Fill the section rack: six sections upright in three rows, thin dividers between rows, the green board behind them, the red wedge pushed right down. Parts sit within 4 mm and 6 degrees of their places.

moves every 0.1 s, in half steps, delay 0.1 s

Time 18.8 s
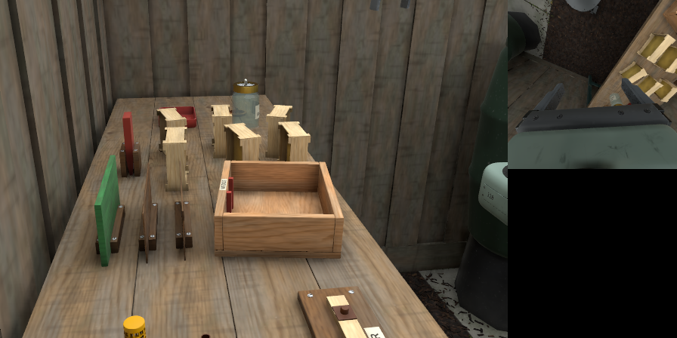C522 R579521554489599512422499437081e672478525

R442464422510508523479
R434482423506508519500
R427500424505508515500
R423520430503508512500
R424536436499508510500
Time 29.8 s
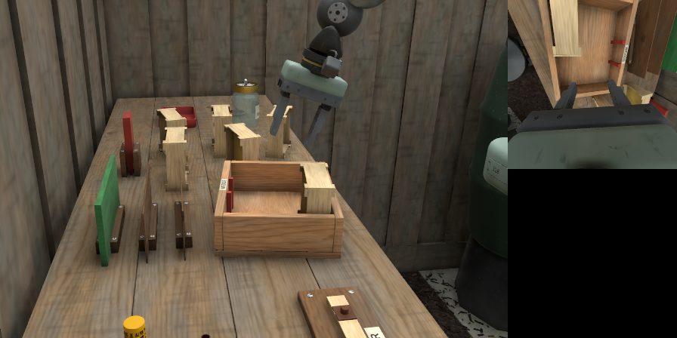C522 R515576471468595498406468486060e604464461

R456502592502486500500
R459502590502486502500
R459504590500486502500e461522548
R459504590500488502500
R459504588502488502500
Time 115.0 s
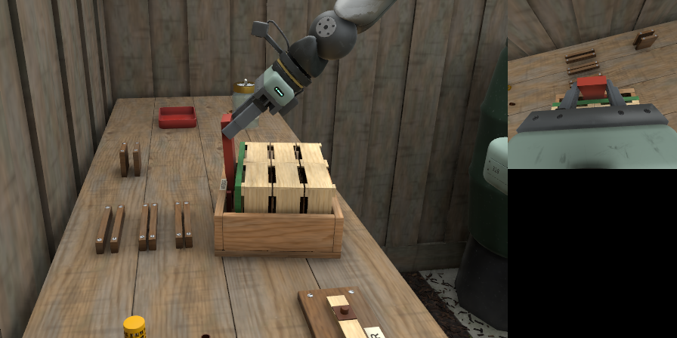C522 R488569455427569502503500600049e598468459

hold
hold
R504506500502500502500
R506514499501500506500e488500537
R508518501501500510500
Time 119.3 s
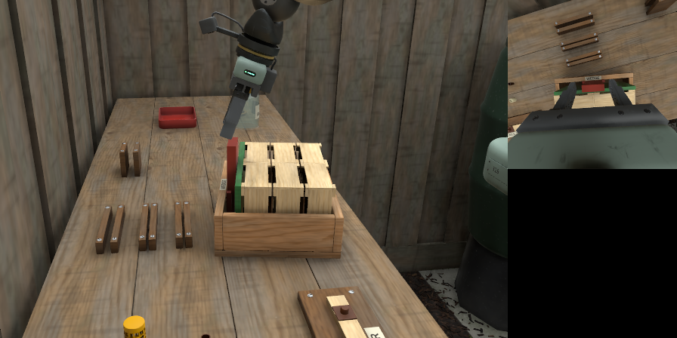C522 R488568454466594501502499600062e592487432

R500502500500500500460
R500500500500500500466
hold
R500506500
R500520500
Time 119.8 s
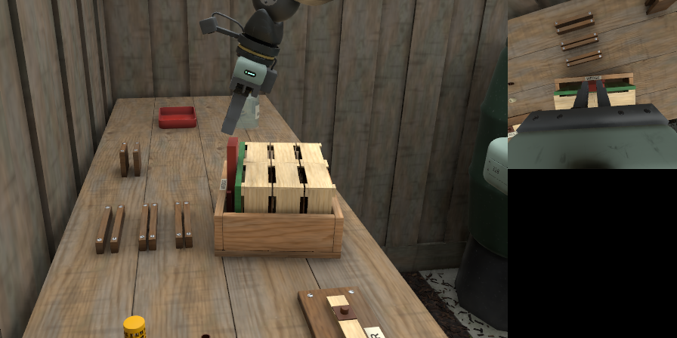C522 R488569454466594501502499600014e592487432

R500530500
R500528500
R500522500
R502528500
R500534500
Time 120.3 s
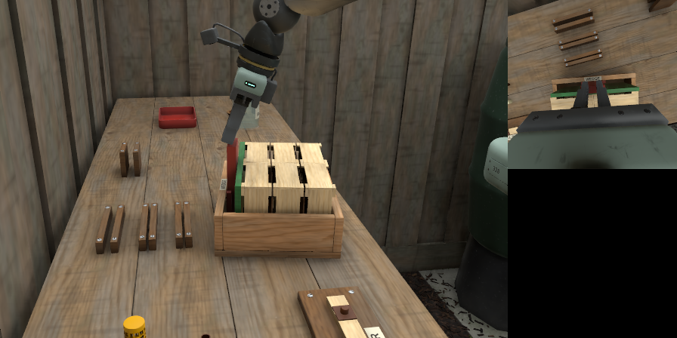C522 R488574455466594501502500600014e591489431

R500534500
R502536500
R502542500
R502544500
R502546500
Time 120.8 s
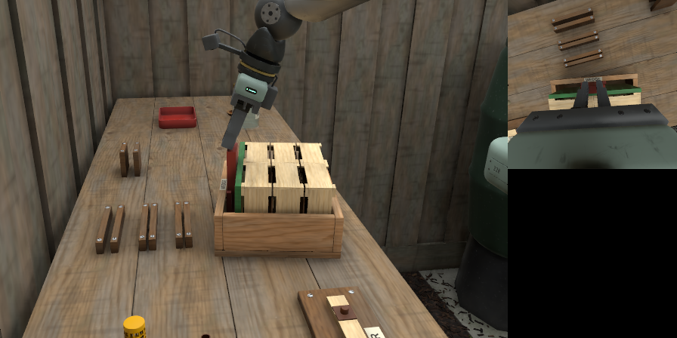C522 R488575454464593501502500600014e591489432

hold
hold
R502520500e495512493
R502494500501500494508e503502494
R510462499e516484500
R520430500500500500536e532466503
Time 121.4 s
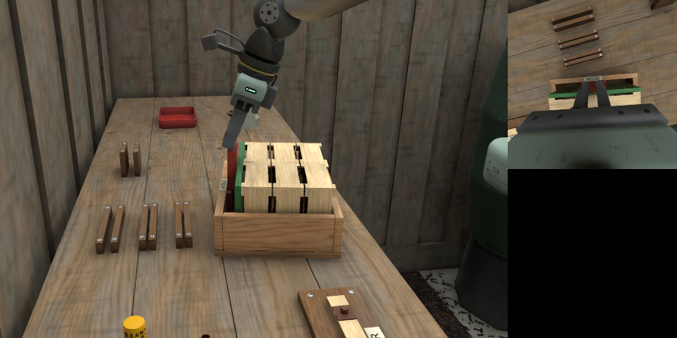C522 R489574455466594501502500600022e592488431

R522408500e538458506
R518404500500500500529e537460508
R516416500e529468509
R512436499e521478508
R504466500
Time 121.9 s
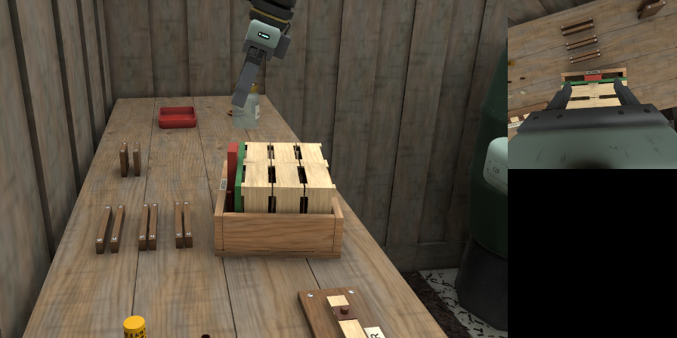C522 R494551454466594501502500600080e601479433

R500490500
hold
hold
hold
hold
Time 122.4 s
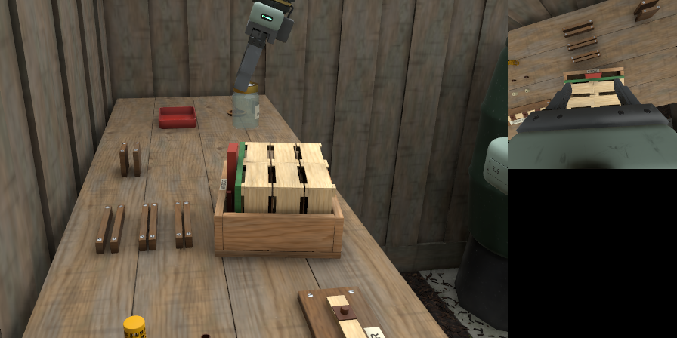C522 R494548454466594501502500600080e601478433

hold
hold
hold
hold
hold
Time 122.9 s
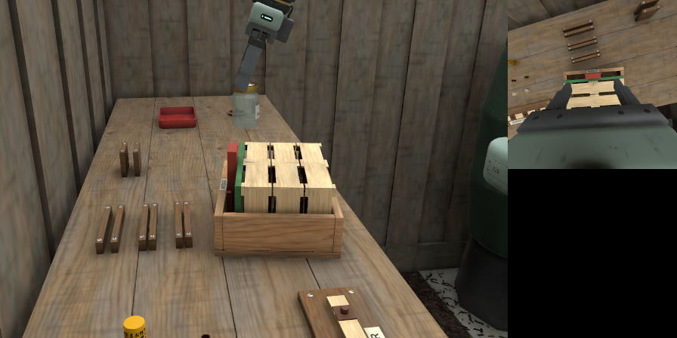C522 R494548454466594501502500600080e601478433

done
